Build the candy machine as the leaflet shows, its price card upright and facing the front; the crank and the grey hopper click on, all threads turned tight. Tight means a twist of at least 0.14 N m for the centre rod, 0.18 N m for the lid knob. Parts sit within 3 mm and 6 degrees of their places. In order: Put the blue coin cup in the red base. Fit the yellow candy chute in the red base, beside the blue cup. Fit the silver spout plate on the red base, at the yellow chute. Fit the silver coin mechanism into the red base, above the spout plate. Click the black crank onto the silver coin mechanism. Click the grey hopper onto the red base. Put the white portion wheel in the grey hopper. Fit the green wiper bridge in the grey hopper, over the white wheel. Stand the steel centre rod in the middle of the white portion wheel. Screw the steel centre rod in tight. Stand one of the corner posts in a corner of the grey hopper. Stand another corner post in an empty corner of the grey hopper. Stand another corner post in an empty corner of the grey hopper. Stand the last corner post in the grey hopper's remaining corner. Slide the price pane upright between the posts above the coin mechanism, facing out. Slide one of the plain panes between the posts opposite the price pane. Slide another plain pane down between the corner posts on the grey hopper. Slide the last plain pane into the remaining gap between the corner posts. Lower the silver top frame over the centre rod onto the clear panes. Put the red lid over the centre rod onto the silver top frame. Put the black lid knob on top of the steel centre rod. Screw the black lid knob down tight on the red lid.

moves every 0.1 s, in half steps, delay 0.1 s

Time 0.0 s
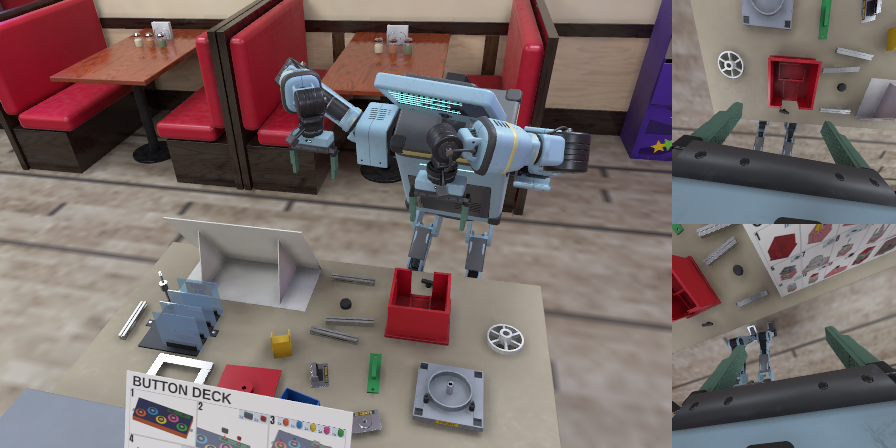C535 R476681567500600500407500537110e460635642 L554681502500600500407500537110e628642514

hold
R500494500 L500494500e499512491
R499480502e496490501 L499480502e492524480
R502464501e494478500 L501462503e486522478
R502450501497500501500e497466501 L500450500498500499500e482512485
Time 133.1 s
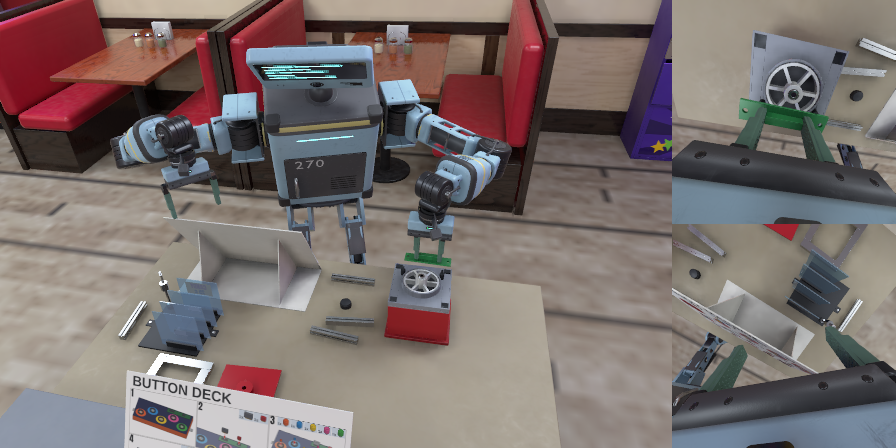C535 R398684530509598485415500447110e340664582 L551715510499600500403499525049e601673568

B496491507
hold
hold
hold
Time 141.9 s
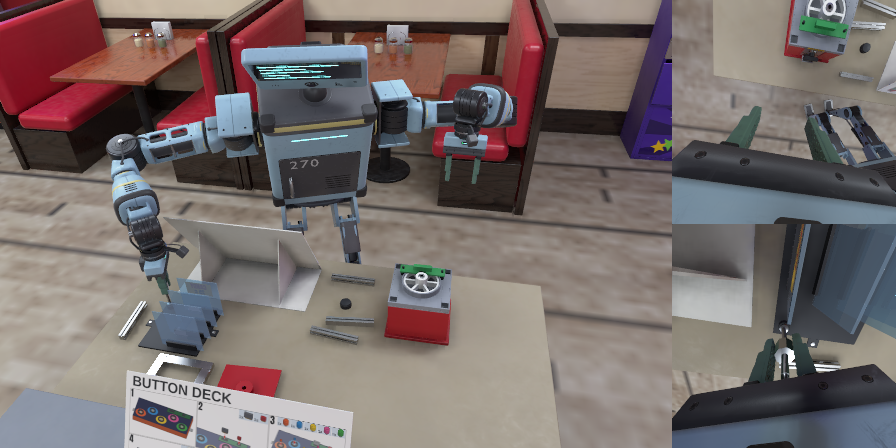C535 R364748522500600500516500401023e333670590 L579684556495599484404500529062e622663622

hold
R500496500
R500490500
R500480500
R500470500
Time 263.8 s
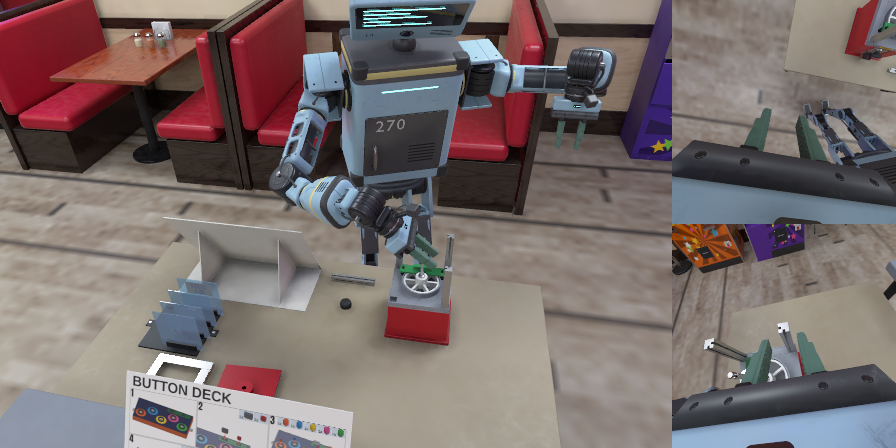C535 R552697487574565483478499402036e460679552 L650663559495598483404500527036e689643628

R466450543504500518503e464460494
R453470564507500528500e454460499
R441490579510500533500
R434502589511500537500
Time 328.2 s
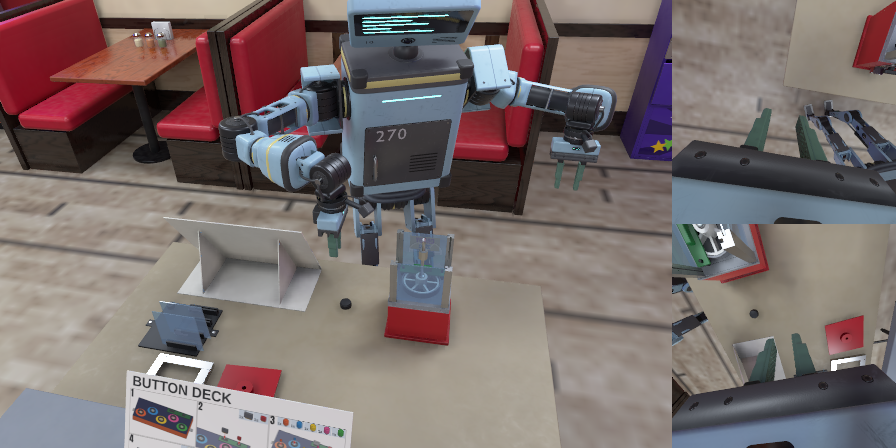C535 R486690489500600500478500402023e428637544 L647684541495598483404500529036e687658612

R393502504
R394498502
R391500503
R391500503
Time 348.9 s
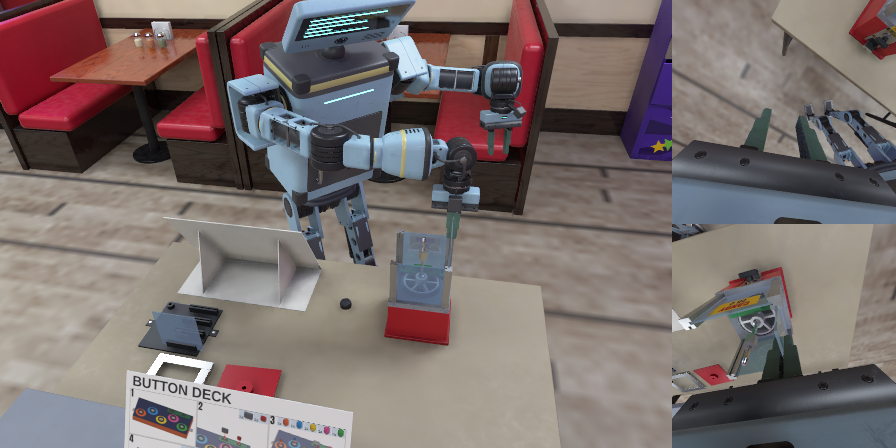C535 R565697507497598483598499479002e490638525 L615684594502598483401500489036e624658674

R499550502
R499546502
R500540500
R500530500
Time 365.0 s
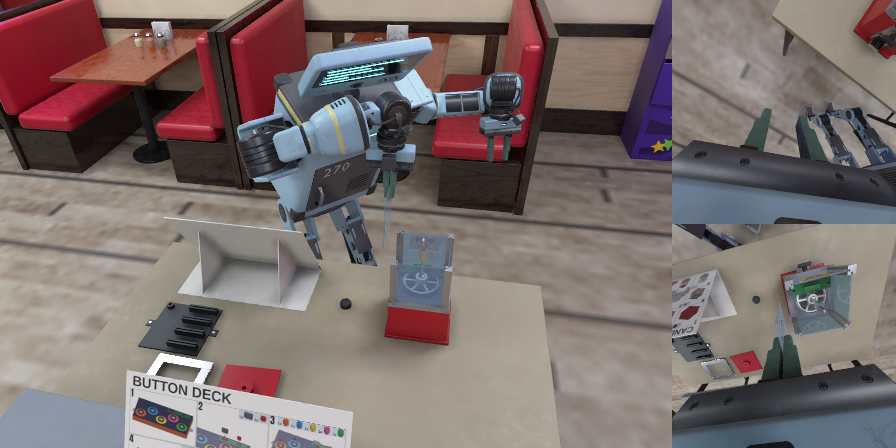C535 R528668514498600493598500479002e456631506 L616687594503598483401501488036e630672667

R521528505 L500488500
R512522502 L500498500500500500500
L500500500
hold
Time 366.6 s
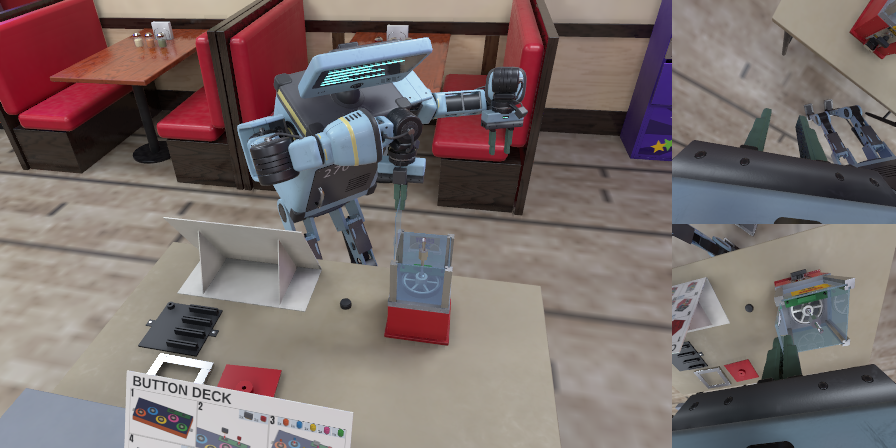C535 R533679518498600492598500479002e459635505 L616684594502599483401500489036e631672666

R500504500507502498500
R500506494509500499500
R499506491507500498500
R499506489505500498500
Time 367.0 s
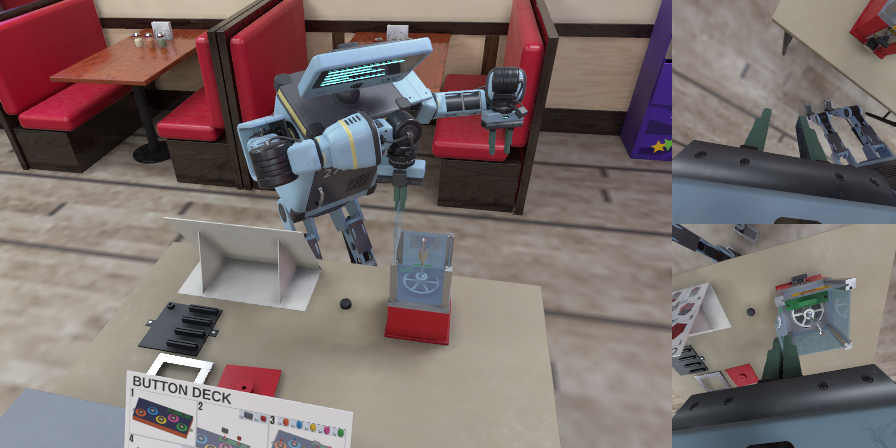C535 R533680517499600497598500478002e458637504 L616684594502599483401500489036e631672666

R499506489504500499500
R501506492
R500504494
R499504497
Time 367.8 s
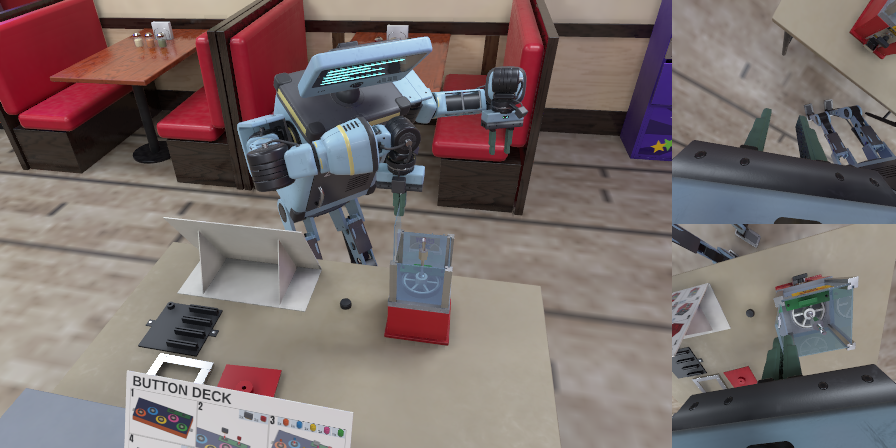C535 R532682515500600499598500478002e457638503 L616684594502599483401500489036e630671667

R497508501
R500508500
R503506499
R503506499
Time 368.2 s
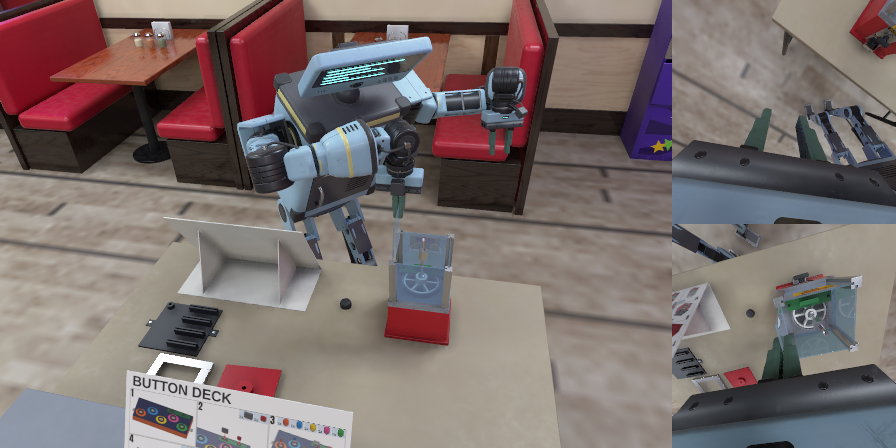C535 R532684515500600499597500478002e456639503 L616684594502599483401500489036e630671667

R502504501
hold
hold
hold
R500508500
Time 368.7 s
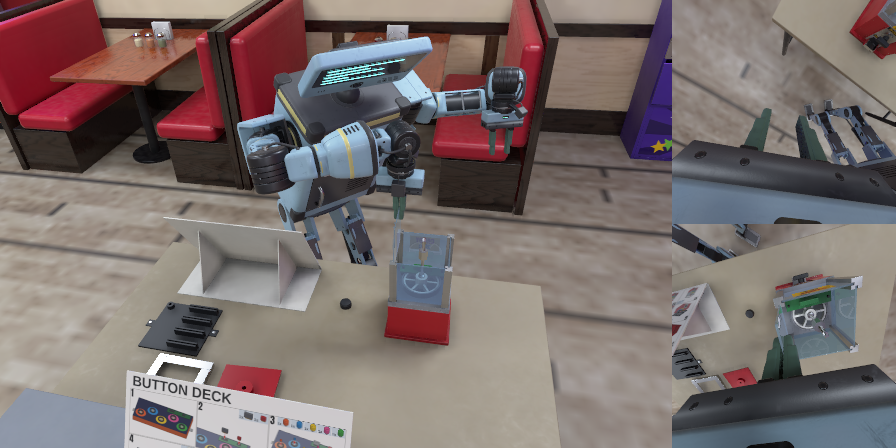C535 R532685515500600499597500478002e457639503 L616684594502599483401500489036e630671667

R500518500
R500532500
R500540500
R500548500
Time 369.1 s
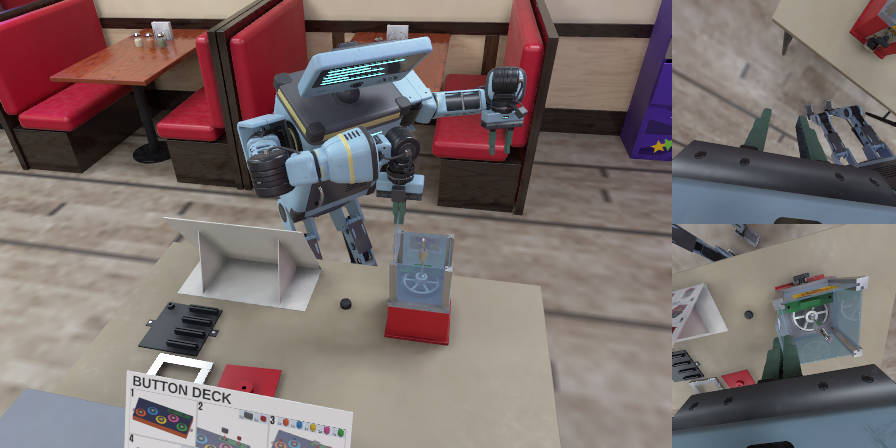C535 R533690515500600499598500478002e457641502 L616684594502599483401500489036e630671667

R500552500e494520494
R498552499
R497550501500500500500
R499546502
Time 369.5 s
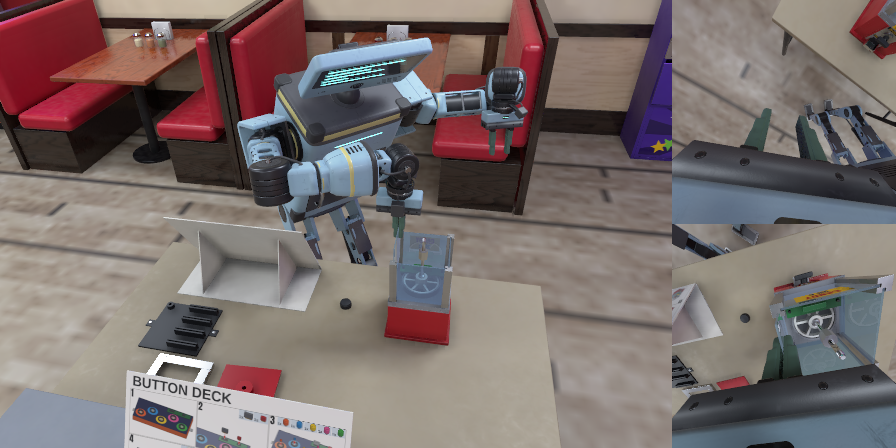C535 R532701515500600499598500478002e456646501 L616684594502599483401500489036e631672666

R500540500
R500530500
R500522500
R498514499
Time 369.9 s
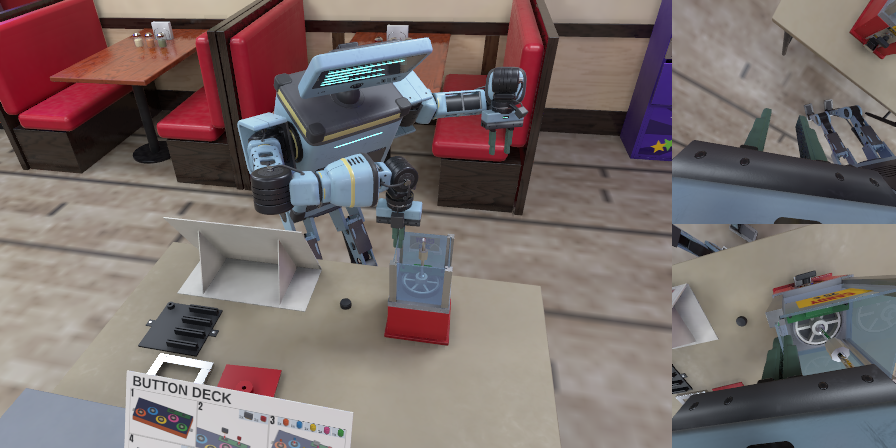C535 R533709515500600499598499478002e456651500 L616684594502599483401500489036e631672666

R497508501
hold
hold
R500502500
hold
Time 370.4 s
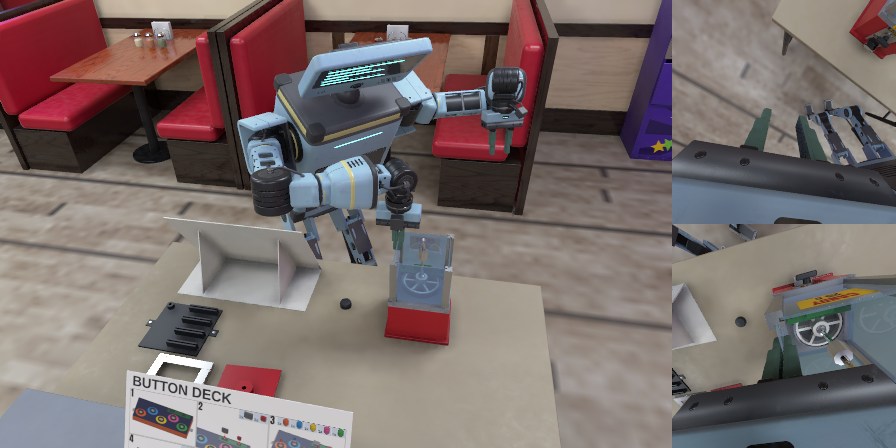C535 R532710515501600499598499478002e456652499 L616684594502599483401500489036e631672666

R500502500500500500518
R499502502500500500500
hold
R500500500
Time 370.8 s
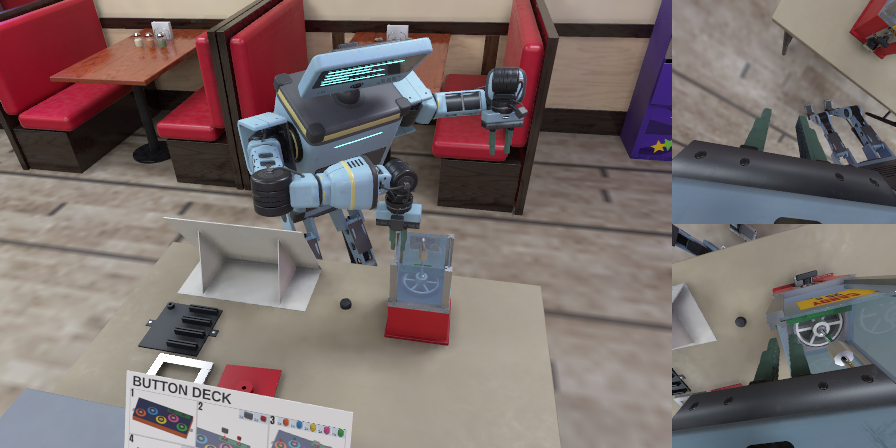C535 R532710515501600499598499478020e456652499 L616684594502599483401500489036e631672666

R500498500
R500490500
R500480500
R500466500e499478504
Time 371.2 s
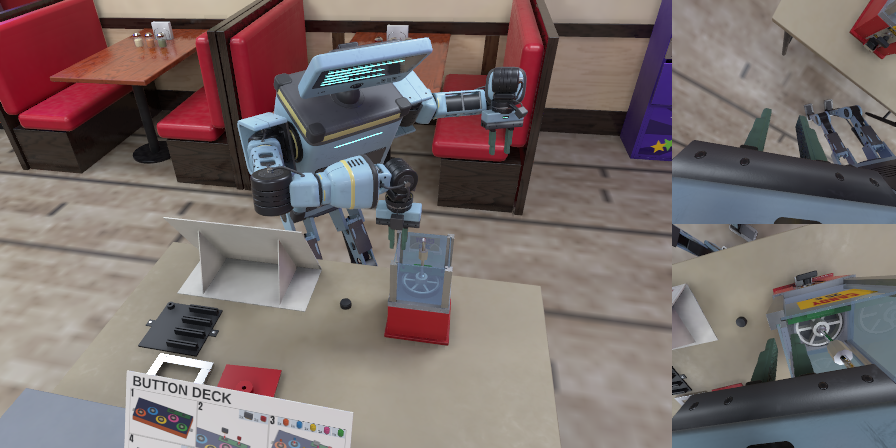C535 R532709515500600499598499478020e456652499 L616684594502599483401500489036e631672666

R500458500e496470505
R500462500e501478504
R500476500
R500488500
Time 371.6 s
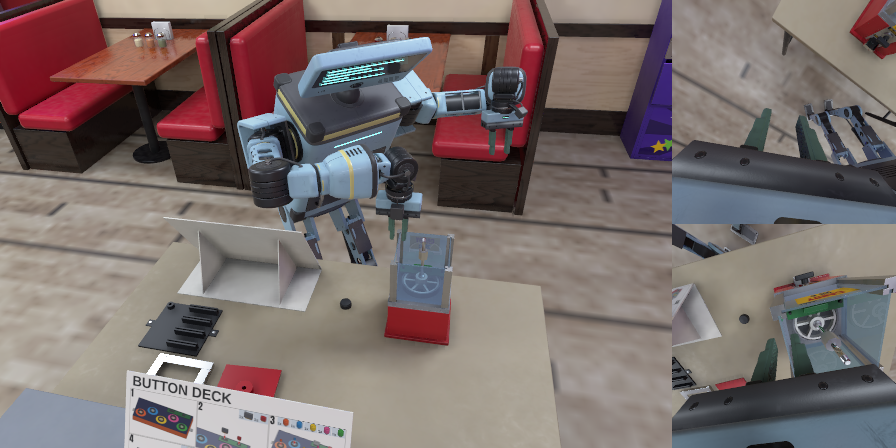C535 R532701515501600499598499478020e456647500 L616684594502599483401500489036e630672667

R500496500
hold
hold
R489498494500506500503
R475494487500514500505
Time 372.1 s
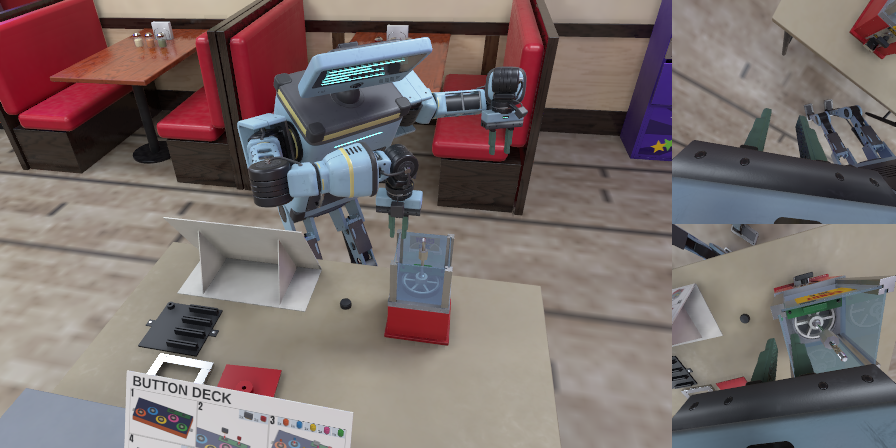C535 R532700515500600499598499478022e456647500 L616684594502599483401500489036e631672667

R455488476500524500500
R439484469500534500500
R422480461500544500500e418488499
R411478457502550501505e408486504
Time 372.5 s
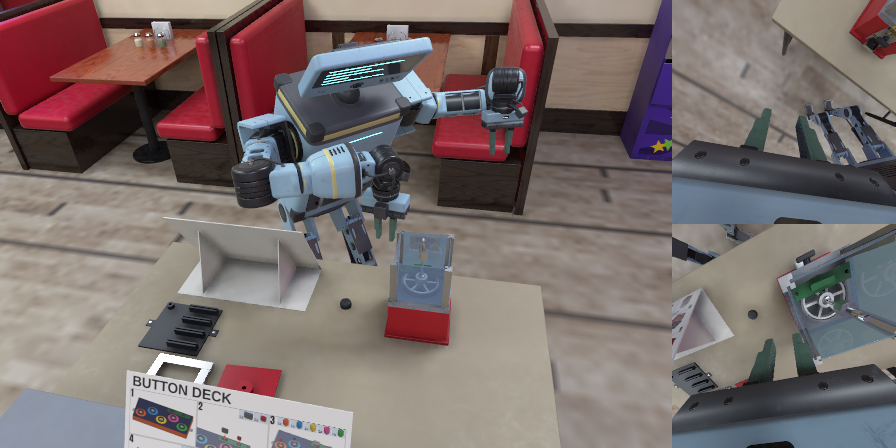C535 R521697510501600499591499458025e447646500 L616684594502599483401500489036e630672667

R405478455502552501500
R404480453500552500500
R406484453499552502500
R406488453499552502505
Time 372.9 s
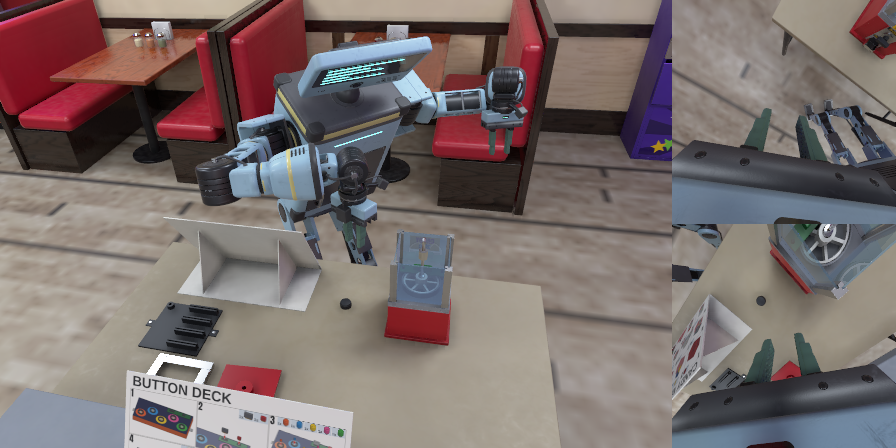C535 R501693500501600500568499427030e426645501 L616684594502599483401500489036e630671667

R406494453500552500500e415512526
R404496453500552500500e420510530
R404498453502550501500
R404500453501550503505
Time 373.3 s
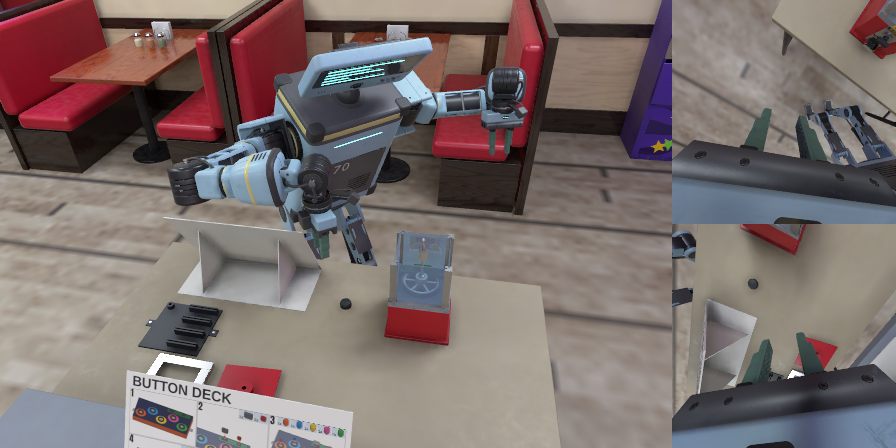C535 R480691490501600500535499406035e408648507 L616684594502599483401500489036e631672667

R404502453501552503500
R404500453499552502500
R404500453500552500500
R404502453500552500505
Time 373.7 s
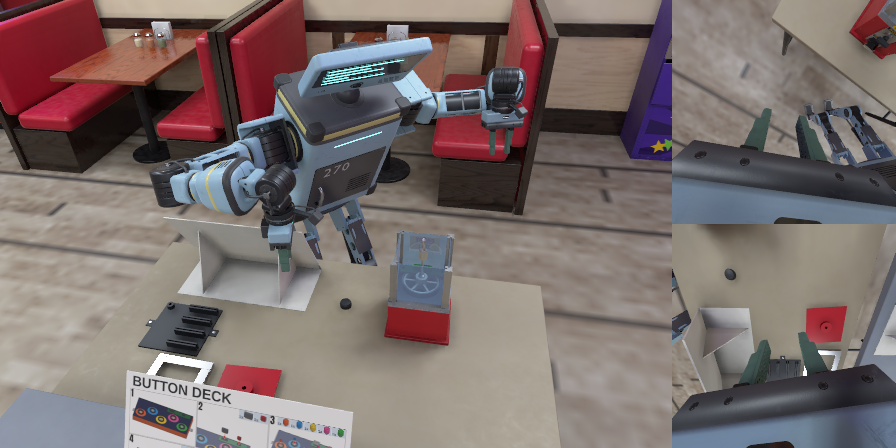C535 R460691479500600500497500400040e394653514 L616684594502599483401500489036e630672667

R404504453499552502500
R408508454499552502500
R413522458499554502500
R421538460499554502503
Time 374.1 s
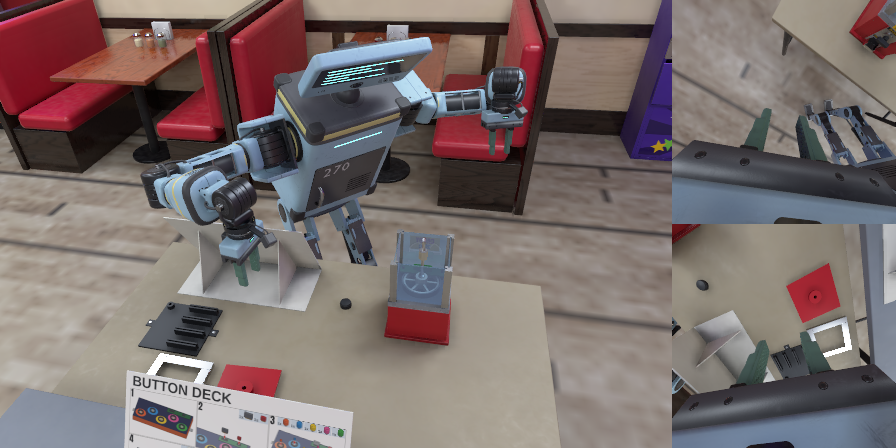C535 R439693469500600500458500409045e385658520 L616684594502599483401500489036e630671667

R431558466500552500500
R442574472500552500500
R447586476499552502500
R451590477499552502500
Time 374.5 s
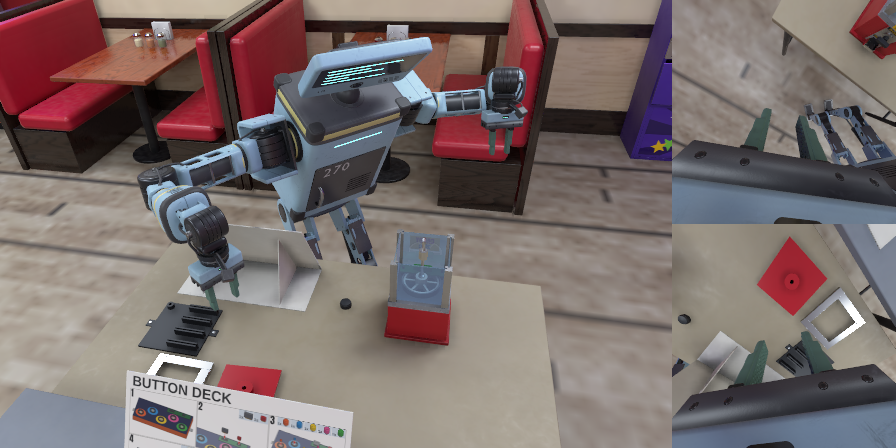C535 R425706463500600501426501433048e381662524 L616684594502599483401500489036e630672667

R453592476498552499500
R453592476498552499500
R451592477499552502500
R453592478499552502500e505506491
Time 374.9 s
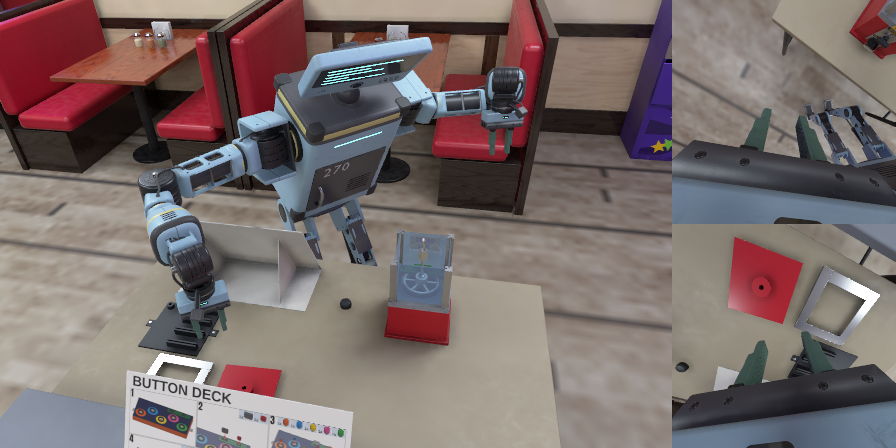C535 R414727457500600501406500466048e379665526 L616684594502599483401500489036e630672667

R453592478500552500500e511506487
R453588476498550499500e515504482
R458582479498546499500e520510479
R466566482498538499500
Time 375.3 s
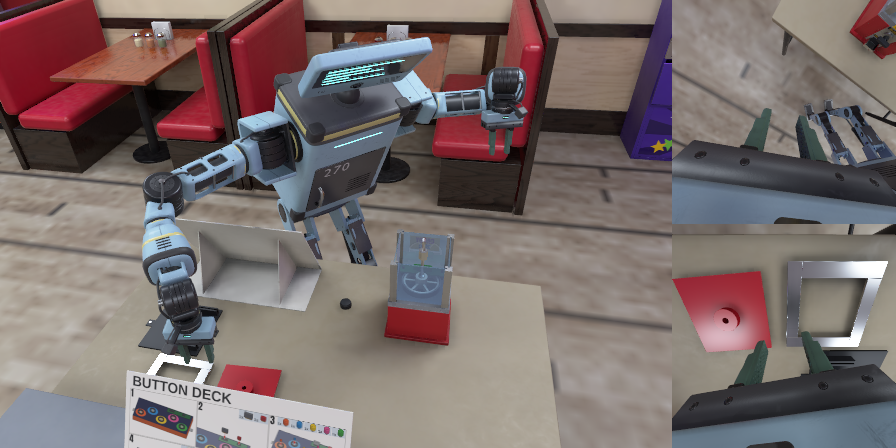C535 R404746452500600501400500504048e382667523 L616684594502599483401500489036e630672667

R474550489500528500500
R484532490499518502500
R493514496
R498504499500502500500
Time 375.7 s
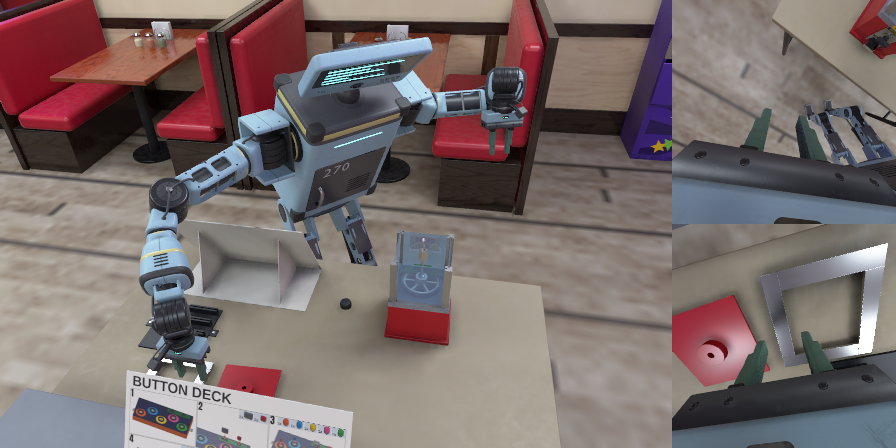C535 R399756450499600501403499523048e386669519 L616684594502599483401500489036e631672666

hold
hold
R501506498
R501516496
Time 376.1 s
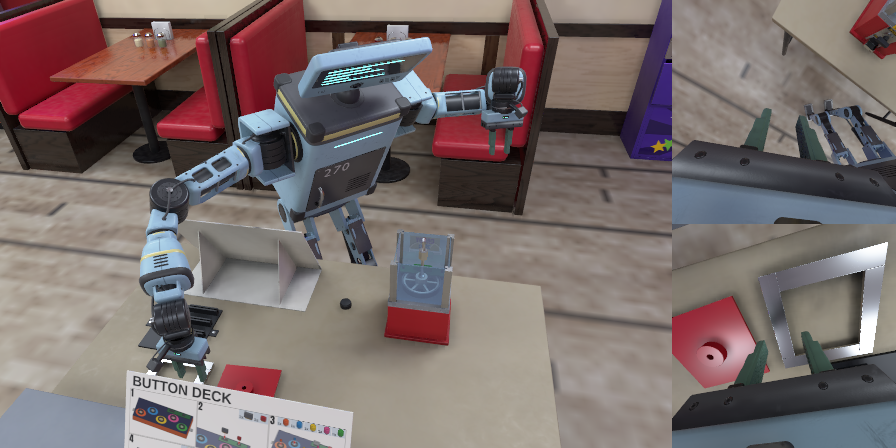C535 R399756450500600501403500523048e386669519 L616684594502599483401500489036e631672667

R502528494
R501534492
R501534492
R501532496498500499500
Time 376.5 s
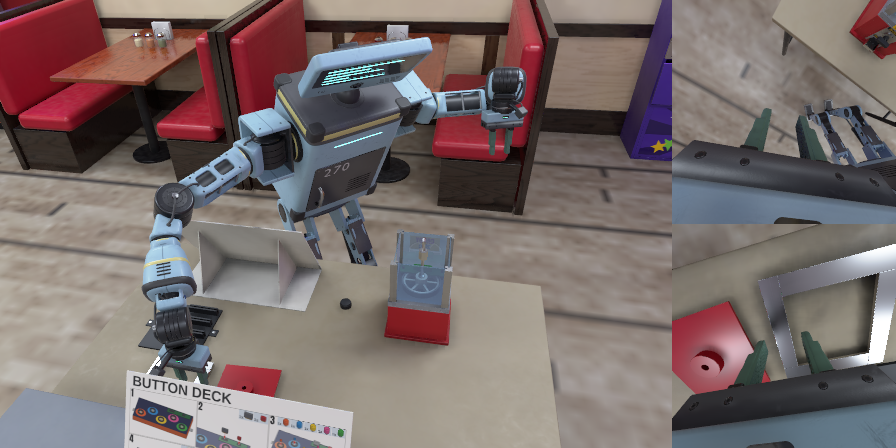C535 R399762449500600501403500523048e389671517 L616684594502599483401500489036e631672667

R501524498
R498514499
R500506500
hold
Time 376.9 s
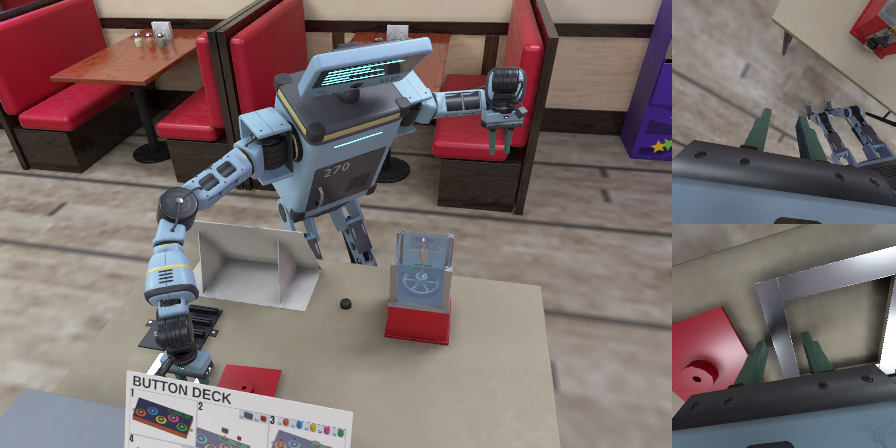C535 R399767448500600500403500523048e391673515 L616684594502599483401500489036e631672667

hold
R500500500500500500460
R500500500500500500460
R500500500500500500460
R500500500500500500471
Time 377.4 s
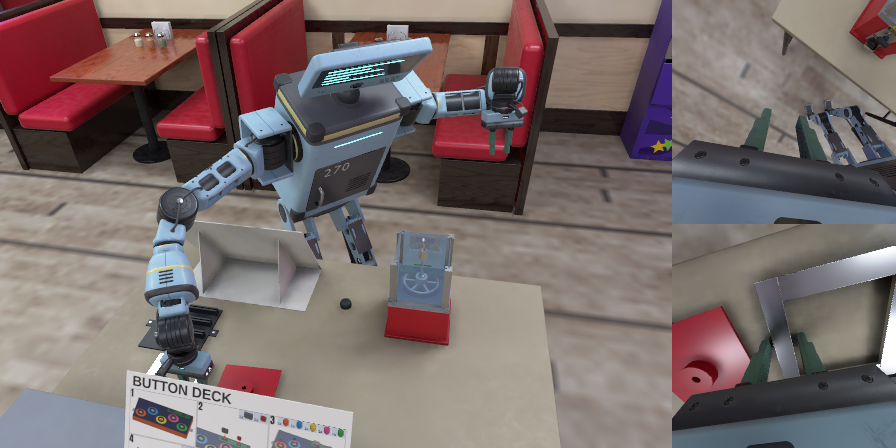C535 R399767448500600500403500523023e391673515 L616684594502599483401500489036e631672667

hold
hold
R500498500
R500492500
R500484500
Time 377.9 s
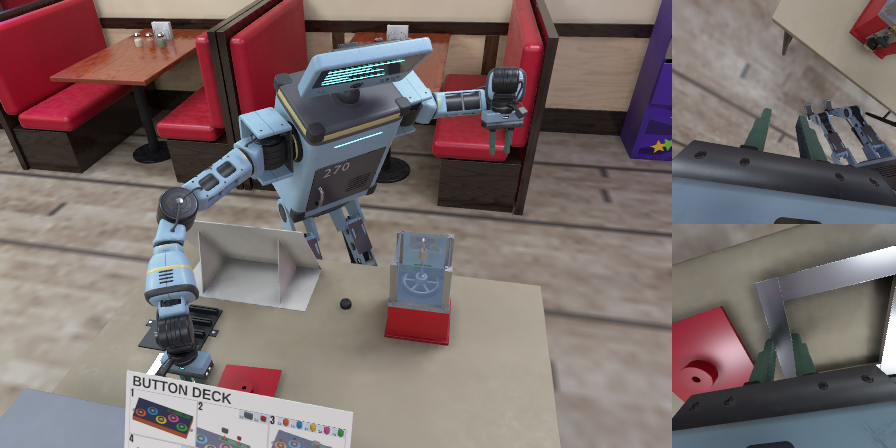C535 R399767448500600500403500523023e391673515 L616684594502599483401500489036e631672667

R500474500
R500468500
R500470500
R500478500
